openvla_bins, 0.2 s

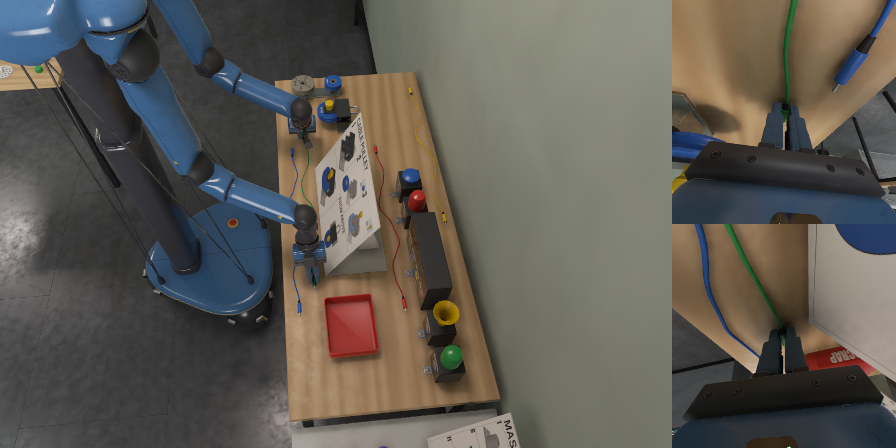R -67 164 1506, 10 82 57, 99 -11 -2, 10. L -122 -330 1819, -4 16 99, -100 8 -5, 10. Base. Camera 1379, 0 -53 -85

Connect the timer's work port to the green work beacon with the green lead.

128 128 128 128 128 128 0 128 128 128 128 128 128 0 128 128 128
